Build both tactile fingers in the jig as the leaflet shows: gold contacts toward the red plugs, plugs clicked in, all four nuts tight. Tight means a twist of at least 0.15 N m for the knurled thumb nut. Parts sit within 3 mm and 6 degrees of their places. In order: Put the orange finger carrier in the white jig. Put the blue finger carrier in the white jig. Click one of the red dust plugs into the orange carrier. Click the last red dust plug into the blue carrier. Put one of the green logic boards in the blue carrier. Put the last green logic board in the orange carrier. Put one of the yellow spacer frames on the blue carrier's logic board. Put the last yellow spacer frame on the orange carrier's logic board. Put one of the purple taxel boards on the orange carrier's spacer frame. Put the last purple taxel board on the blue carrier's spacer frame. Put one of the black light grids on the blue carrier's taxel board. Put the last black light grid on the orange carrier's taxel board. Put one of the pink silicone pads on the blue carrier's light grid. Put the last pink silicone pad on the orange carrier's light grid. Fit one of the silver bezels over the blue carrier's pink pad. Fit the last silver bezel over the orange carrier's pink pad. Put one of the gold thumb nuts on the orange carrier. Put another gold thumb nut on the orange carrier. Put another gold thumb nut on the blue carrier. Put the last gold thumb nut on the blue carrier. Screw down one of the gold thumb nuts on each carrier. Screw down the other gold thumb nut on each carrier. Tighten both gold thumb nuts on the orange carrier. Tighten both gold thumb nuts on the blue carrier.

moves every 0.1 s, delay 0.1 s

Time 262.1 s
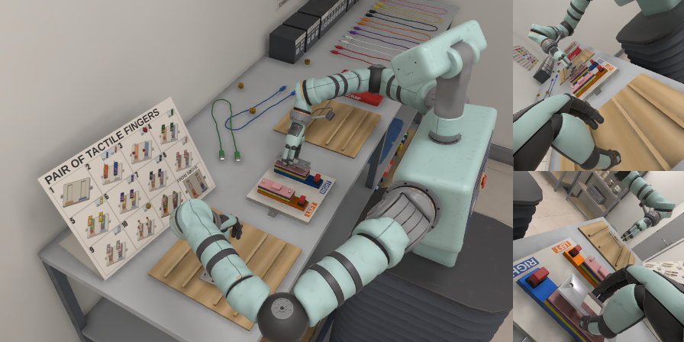C542 R528729515500600498450499413029t513519604i518560605m504561605e598697578 L483729430511599497453503412043t512489605i517433605m503433605e514688360

L485511462500500499500
L492517477
L497516490
L500507497
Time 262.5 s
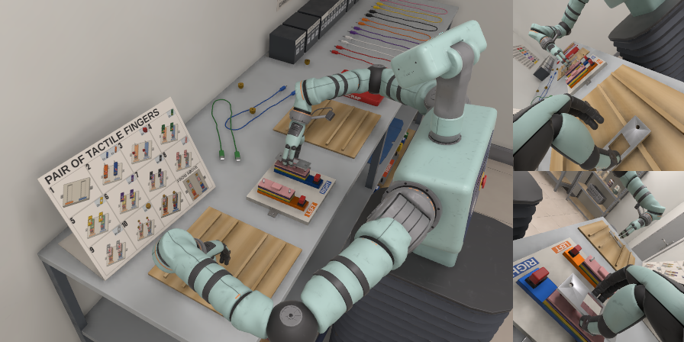C542 R528729515500600499450499413029t513519604i518560605m504561605e598697578 L478735419512599498453504412043t512489605i517433605m503433605e517689357

hold
hold
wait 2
R502499501 L502498501
hold
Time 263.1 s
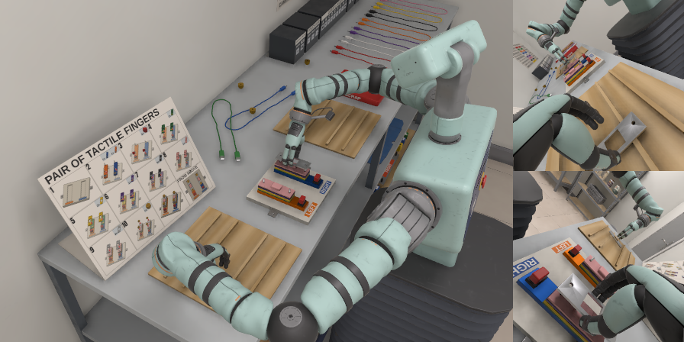C542 R528729515500600499450499413029t513519604i518560605m504561605e598697578 L478736419512599497453503412043t512489605i517433605m503433605e517689357

L502498501
hold
hold
R501501501 L501505500t500499500m500501500
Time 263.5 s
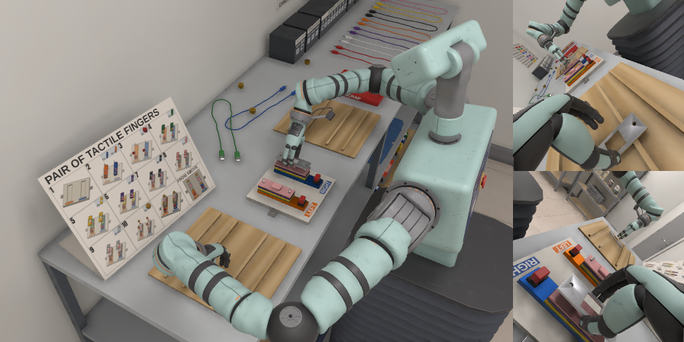C542 R529729516500600499450499413029t513519604i518560605m504561605e598697578 L478736419512599497453503412043t512489605i517433605m503433605e517689357

R501503501499499500500 L501511500
R501503500 L502512501501499500500
R501502500 L502510501
R502501501 L502507500
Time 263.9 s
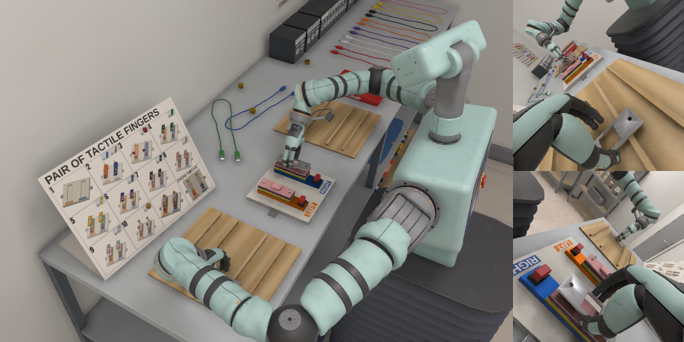C542 R528731516500600498451498413029t513519604i518560605m504561605e598699577 L478741419512599498453504412042t512488605i517433605m503434605e517692357

L501504500
R502499500 L501501500
R502499499
R501499499
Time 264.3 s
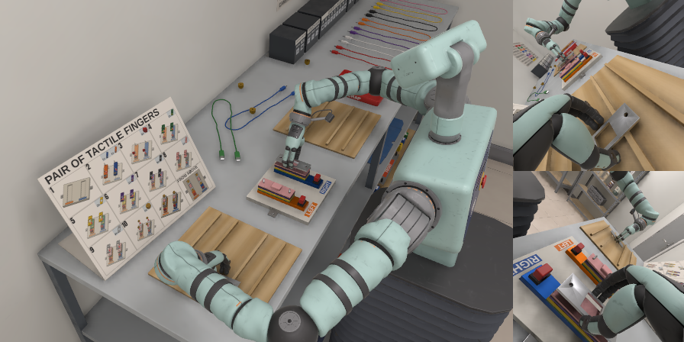C542 R529731516500600498451498413029t513519604i518560605m504561605e598699577 L478743419512599498453504412042t512488605i517433605m503434605e517693358

R500499499
R500499501
Rt500514496
R502500501
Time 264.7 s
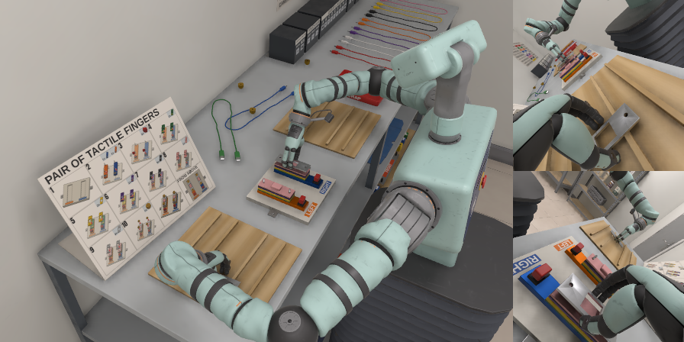C542 R528732516500600498451498413029t513519604i518560605m504561605e598699577 L478743419512599498453504412042t512488605i517433605m503434605e517693358

hold
R502499500
hold
hold
R501501500 L501499500t500494500i500506500m500506500
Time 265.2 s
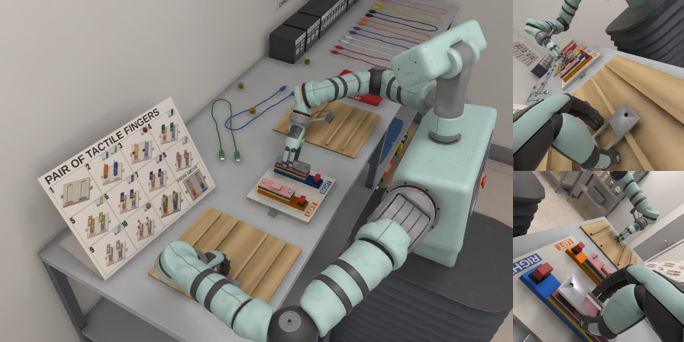C542 R529732516500600498451498413029t513519604i518560605m504561605e598699577 L478743419512599498453504412042t512488605i517433605m503434605e517693358

R501503501 Lt500489500i500511500m500512500
R502503501499500500500 Lt500494500i500507500m500506500
R502502500 L502498500t501494499m500501499
R501501501 Lt501489497i500504498m500501498
